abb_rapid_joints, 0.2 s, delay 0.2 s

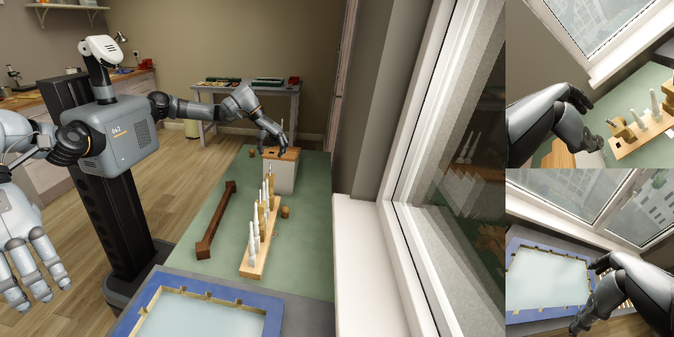R joints 43 134 -41 111 108 -55 34, 472 -547 382, 0 0 -100, 91 -42 0, 96, tips 17 -13 122, 29 106 123, 6 107 125, -18 107 121. L joints 60 46 -40 106 46 -96 59, 640 130 282, -1 0 -100, -100 -9 1, 54, tips 17 -11 123, 27 -82 124, 6 -82 125, -13 -40 67. Torso joints 574. Base. Camera 872 -682 703, -30 81 -50, 94 34 -2
T_ROB_R: MoveAbsJ [42.6,134.1,-40.6,111.1,107.7,-54.5,33.8], vmax, fine, tool0;
T_ROB_R: g_MoveTo 96.0;
T_ROB_R: Set_thumb [16.9,-12.8,121.9];
T_ROB_R: Set_index [29.1,106.0,123.5];
T_ROB_R: Set_middle [5.6,107.0,124.6];
T_ROB_R: Set_ring [-18.0,106.9,121.1];
T_ROB_L: MoveAbsJ [60.2,46.5,-39.5,105.9,46.1,-96.1,59.1], vmax, fine, tool0;
T_ROB_L: g_MoveTo 54.1;
T_ROB_L: Set_thumb [16.8,-11.5,123.4];
T_ROB_L: Set_index [26.8,-81.9,124.5];
T_ROB_L: Set_middle [5.6,-82.2,124.6];
T_ROB_L: Set_ring [-13.1,-39.9,66.6];
Set_torso [573.8];
Set_base [0.0,0.0,0.0];

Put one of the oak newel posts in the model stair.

T_ROB_R: MoveAbsJ [42.6,134.1,-40.8,111.2,107.7,-54.3,33.8], vmax, fine, tool0;
T_ROB_R: Set_thumb [16.8,-12.7,121.9];
T_ROB_R: Set_index [29.1,105.9,123.5];
T_ROB_R: Set_ring [-18.0,106.8,121.1];
T_ROB_L: MoveAbsJ [56.6,43.6,-45.5,104.9,39.8,-90.7,63.3], vmax, fine, tool0;
T_ROB_L: g_MoveTo 54.3;
T_ROB_L: Set_thumb [16.9,-11.9,123.4];
T_ROB_L: Set_index [26.8,-81.2,124.7];
T_ROB_L: Set_middle [5.6,-82.8,124.5];
T_ROB_L: Set_ring [-13.2,-40.1,66.4];
Set_torso [575.1];
Set_base [-0.1,0.0,0.0];
